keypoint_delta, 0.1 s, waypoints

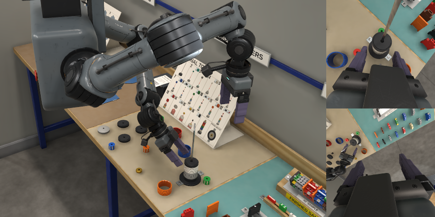R 221 672 1017, 0 100 0, 27 0 -96, 94. L 103 1059 1254, 63 74 -23, -34 0 -94, 68. Base. Camera 1160, 2 55 83, 100 -3 0

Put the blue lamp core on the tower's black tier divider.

R500500500 L415507544511499522494499477 B500500500
